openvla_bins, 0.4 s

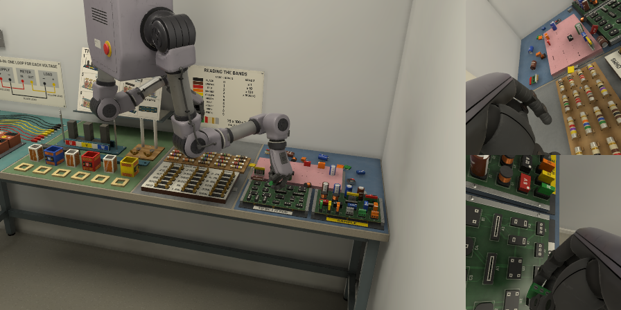R 147 100 1633, -40 71 58, 60 68 -43, 9, tips 15 35 124, 21 59 125, 5 59 125, -12 43 55, -28 40 51. L -166 -155 1944, -3 91 42, -100 -3 -2, 21, tips 15 -22 125, 23 -71 126, 5 -44 74, -11 -40 66, -27 -37 59. Base. Camera 844, 3 -91 -42

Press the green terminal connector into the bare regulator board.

138 132 123 107 181 139 0 128 128 128 128 128 128 128 128 128 128 128 128 128 128 128 128 128 128 128 128 128 55 128 128 128 128 128 128 128 128 128 128 128 128 128 128 128 128 128 128
